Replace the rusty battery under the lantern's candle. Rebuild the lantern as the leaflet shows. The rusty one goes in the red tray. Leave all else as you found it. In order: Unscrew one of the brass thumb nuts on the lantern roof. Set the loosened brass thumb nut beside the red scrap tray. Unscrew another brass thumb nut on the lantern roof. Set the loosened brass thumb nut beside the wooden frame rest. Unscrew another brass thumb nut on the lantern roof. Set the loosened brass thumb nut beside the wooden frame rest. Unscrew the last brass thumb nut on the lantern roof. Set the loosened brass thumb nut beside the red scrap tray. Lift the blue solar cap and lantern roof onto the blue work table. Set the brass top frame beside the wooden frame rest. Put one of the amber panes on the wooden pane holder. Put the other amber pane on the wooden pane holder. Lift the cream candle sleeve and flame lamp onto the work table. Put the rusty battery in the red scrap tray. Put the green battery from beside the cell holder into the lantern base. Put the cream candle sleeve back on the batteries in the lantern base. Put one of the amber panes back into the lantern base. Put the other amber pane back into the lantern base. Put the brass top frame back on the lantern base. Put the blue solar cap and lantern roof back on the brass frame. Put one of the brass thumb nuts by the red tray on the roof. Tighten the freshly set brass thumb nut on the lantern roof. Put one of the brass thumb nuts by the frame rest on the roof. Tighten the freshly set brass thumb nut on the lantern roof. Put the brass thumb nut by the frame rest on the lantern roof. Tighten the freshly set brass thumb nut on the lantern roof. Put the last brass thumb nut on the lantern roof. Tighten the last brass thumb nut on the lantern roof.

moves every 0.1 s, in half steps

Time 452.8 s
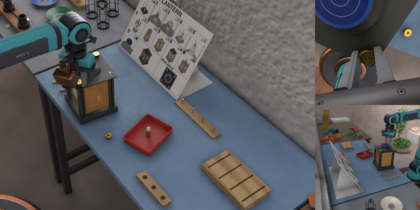C545 R443777551500600500594500465022

hold
hold
hold
R499498498500498500512
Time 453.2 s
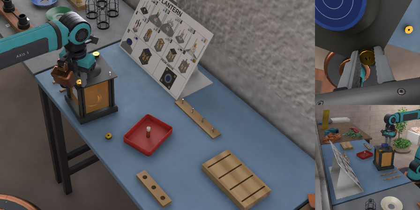C545 R443777551500600500592500461022

hold
hold
hold
R499496498500490500500
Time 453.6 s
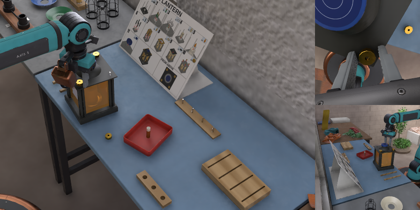C545 R443777551500600500592500462034

R499498498500450500500
R499498498500408500500
R497498499500374500500
R498498498500362500500
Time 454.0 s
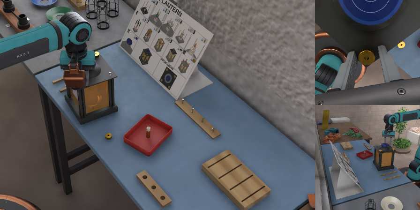C545 R443777551500600500599500512034

R498498498500358500500
R498498498500358500500
R498498499501358498500
R498498499501360498500
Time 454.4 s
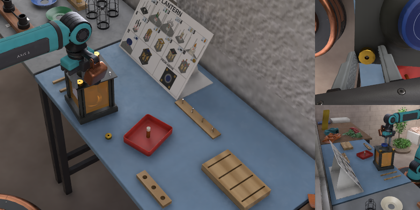C545 R443777551500600500559500580034

R497498500501360499500
R499498498500360500500
R497498499500358500500
R498496498500358500500
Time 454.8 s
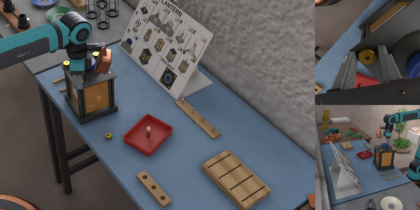C545 R443777551500600500483500598034

R498496498500358500500
R499496498501358498500
R499498497501358498500
R498498499502358501500
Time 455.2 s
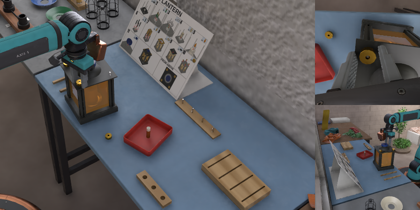C545 R443777551501600500416501554034

R499498498501360502500
R499498498500360500500
R499498498500360500500
R498498498500358500500
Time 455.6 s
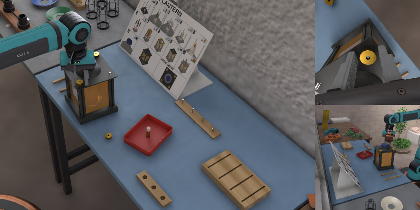C545 R443777551500600500403500477034

R498498500500358500500
R498498499500358500500
R498498499500366500500
R499498499500404500500
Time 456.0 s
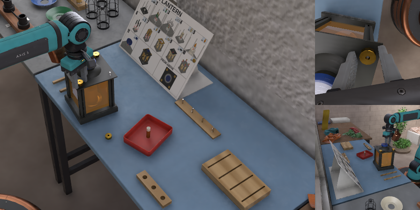C545 R443777551500600500449500414034

R499498498500448500500
hold
hold
hold
hold
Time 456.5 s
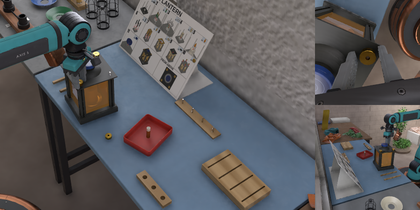C545 R443777551500600500461500408034

R497498499500500500466
hold
hold
hold
R499498498500524500500
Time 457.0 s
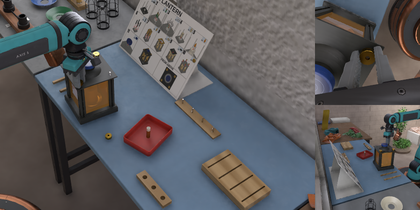C545 R443777551500600500462500408022

R499498498500566500500
R499498498500604500500
R499498498500626500500
R499498498500634500500
